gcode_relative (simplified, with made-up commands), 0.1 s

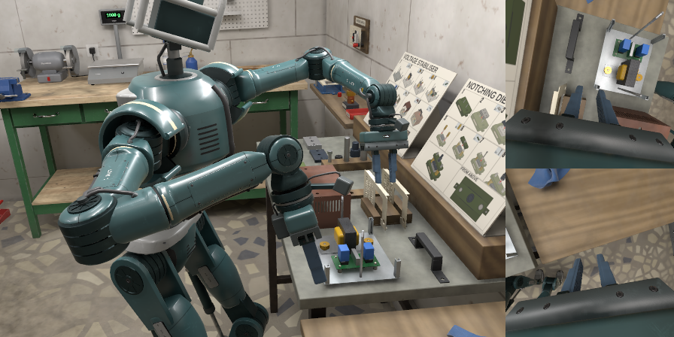R 444 -354 1050, 33 -11 -94, 31 -93 21, 27. L 519 143 1014, 13 -30 -94, -92 -40 0, 27. Base. Camera 576 -1027 1524, -31 87 -38, 95 32 -4

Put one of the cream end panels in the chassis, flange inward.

T2 G91 G1 X3.8 Y25.7 Z-0.3
